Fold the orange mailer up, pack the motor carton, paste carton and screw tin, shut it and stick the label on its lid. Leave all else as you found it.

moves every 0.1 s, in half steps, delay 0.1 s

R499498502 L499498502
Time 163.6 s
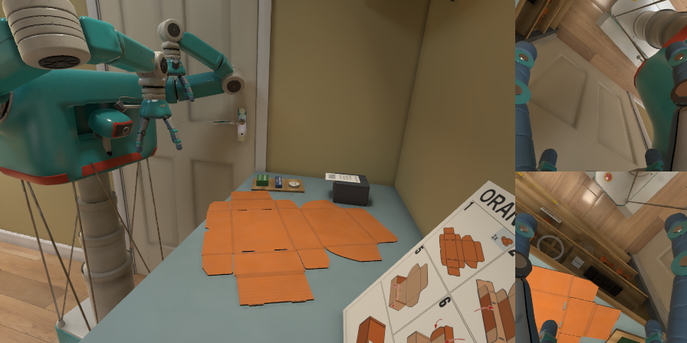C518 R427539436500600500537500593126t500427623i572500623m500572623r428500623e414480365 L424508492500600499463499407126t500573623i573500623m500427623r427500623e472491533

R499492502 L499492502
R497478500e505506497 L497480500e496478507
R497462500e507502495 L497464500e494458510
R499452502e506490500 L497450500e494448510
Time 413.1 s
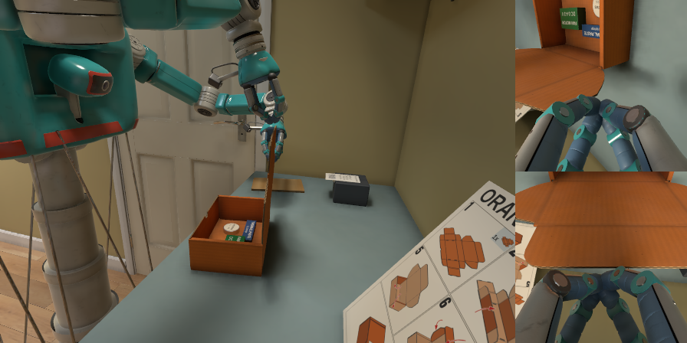C518 R506514383534594497574475563000t500494620i508500622m500504620r492500621e448476326 L511548441494571430436552557000t500506624i509500624m500494625r492500625e450513512

Rr501500500 Lt500494496i493500496m500508495r510500495
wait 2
Rt500505497i490500494m500492495r509500495 Lt500495497m500508496
Rt500511493i482500487m500484488r517500488 Lr509500495
Rt500512492i480500485m500482486r519500486
Rt500505498i490500494m500491495r509500495
Rt500498501i498500500m500499501r500500501
Rm500499501 Lm500507496
Rt500499500m500499499
Rt500501499i495500498m500497498r503500498
Rt500508496i487500491m500488492r512500492 Lt500495497
Rt500513492i479500484m500481485r520500485 Li494500497r508500496
Rt500509495i484500489m500485490r515500490
Rt500501499i494500497m500495497r505500498
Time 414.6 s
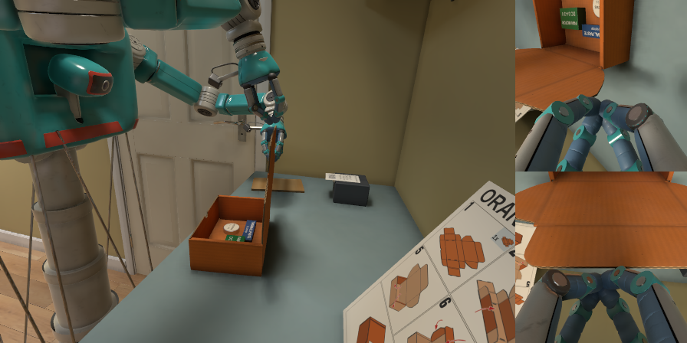C518 R506514383534594497574475563000t500494620i508500621m500504620r492500621e448476326 L511548441494571430436552557000t500506624i509500624m500494624r492500625e450513512

Rt500498501i498500500m500499500r500500501
Rr501500500
Lt500496497
Rt500501499i495500497m500497498r503500498
Rt500508495i487500491m500488492r512500492
Rt500513491i479500484m500481485r520500485 Lm500506496
Rt500509495i484500489m500485490r515500490
Rt500501499i494500497m500495497r505500498 Lr507500496
Rt500498501i498500500m500499500r500500501
Rm500499500
hold
Rt500501500i496500498m500497499r503500499
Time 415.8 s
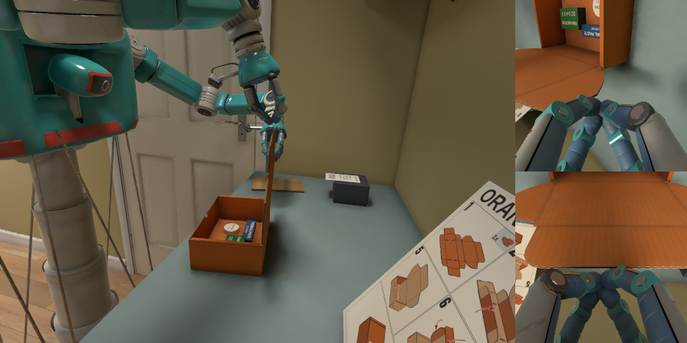C518 R506514383534594497574475563000t500492621i509500623m500505621r490500622e448476326 L511548441494571430436552557000t500506623i508500624m500494624r492500625e450513512

Rt500508496i487500491m500488492r512500492
Rt500513492i479500484m500481485r520500485
Rt500509494i484500488m500485489r515500489
R500502500t500501499i494500497m500495497r505500498
R500514500t500498501i498500500m500499500r500500501
R498522499m500499500
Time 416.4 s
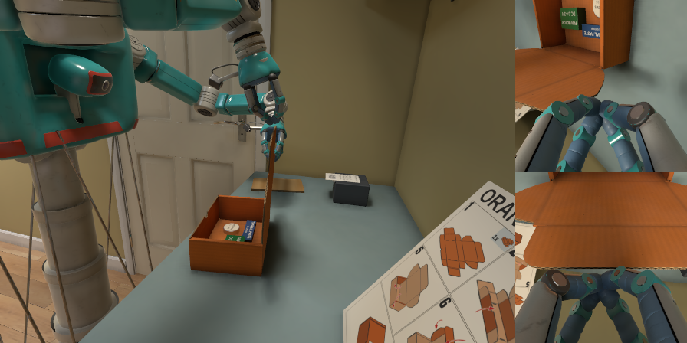C518 R507514383534594497574475563000t500493620i508500621m500504620r492500621e448476326 L511548441494571430436552557000t500506623i508500624m500494624r492500625e450513512

R498518499
R492510501r503500499 Lm500506496
R479506503t500506497i489500493m500491494r510500494
R469508502t500511493i481500486m500483488r518500487
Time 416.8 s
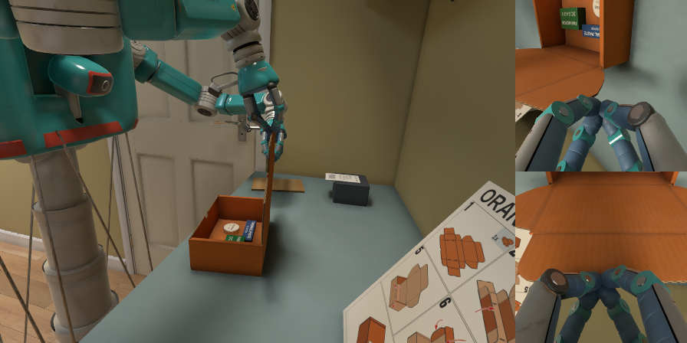C518 R506518383535594497574475563000t500492621i509500623m500505621r490500622e448479325 L511548441494571430436552557000t500506623i508500624m500494623r492500624e450513512

R466514502t500511493i480500486m500482487r518500487 Lt500496497r506500496
R463520503t500512492i478500484m500480486r521500486 Lm500505497
R459526501i477500485m500480487r522500486
R457534500t500512493r523500486
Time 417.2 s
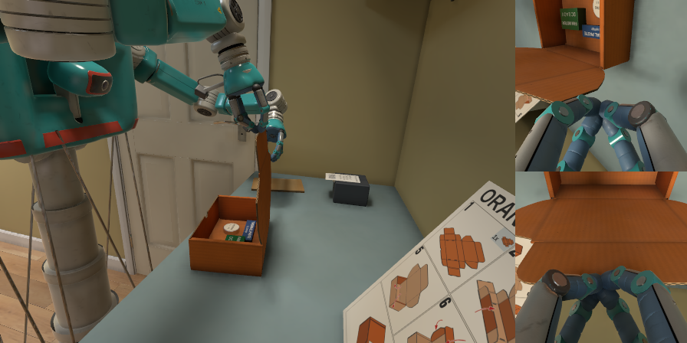C518 R498519384536593497573474563000t500494620i508500621m500503619r492500621e447481322 L511548441494571430436552557000t500506622i508500623m500494623r492500624e450513512

R460544500i476500485m500479487 Li495500497
R465552501r524500485
R469556499t500513492i475500484 Lt500497498
R472552499m500479486r525500484e494526495
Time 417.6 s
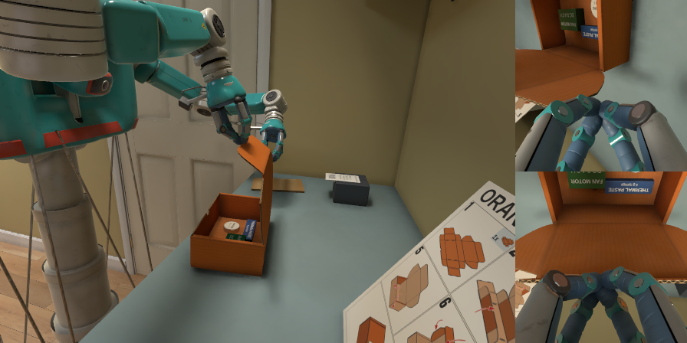C518 R490526385535594497573475563000t500494621i508500623m500502620r493500622e446485320 L511548441494571430436552557000t500506622i508500623m500494623r492500624e450513512

R474554499i474500482
R484554500 Lr506500497
R496554499t500513492i474500482m500479486r524500485
R507552498t500514491i474500481m500478484r525500483 Lt500503500i499500500m500498500r499500500
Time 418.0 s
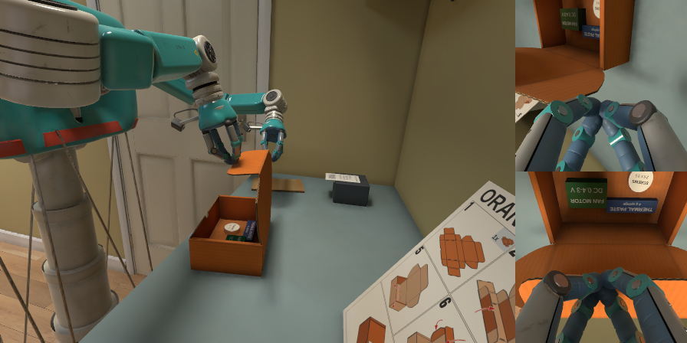C518 R486538385535594496574475563000t500494621i507500624m500502621r493500623e445491318 L511548441494571430436552557000t500506622i508500623m500494623r492500624e450513512

R515548497i473500481r526500483 Lt500501500i496500500m500499500r501500500
Rt500514491m500477484 Lr501500500
R493490499t500512493i476500484m500480486r522500485 Lt500501500i495500500m500501500
R480462501t500505497i486500492m500490494r513500492 Lt500499500i495500499
